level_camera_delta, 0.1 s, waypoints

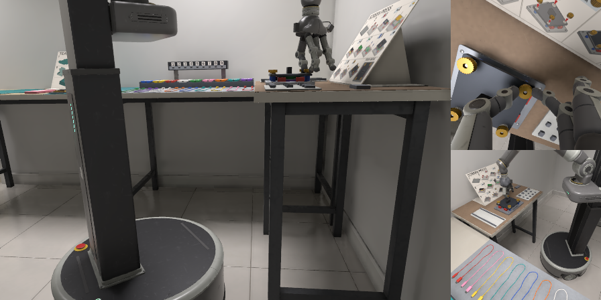R 311 -6 1168, 1 100 0, 32 0 -95, 23, tips 0 -25 175, 30 103 174, 0 21 178, -30 95 176. Base. Camera 909, -1 26 97, 100 2 0

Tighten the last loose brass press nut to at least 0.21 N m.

R498500498500533500486t500521491i500505497m500467484r500500500 B500500500
